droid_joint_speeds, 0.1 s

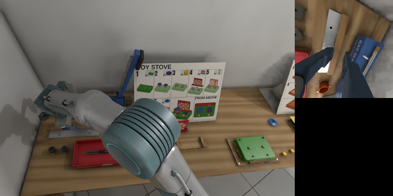R joints -14 39 84 -18 46 149, 704 106 62, 26 -17 -95, 79 -54 31, 29. Torso joints 56. Base. Camera 219 172 752, 43 -46 -78, -65 -76 9

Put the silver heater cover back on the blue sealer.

[-0.01, 0.04, 0.04, -0.03, -0.07, 0.04, 0.68, 0.000, 0.000, 0.000, 0.00]
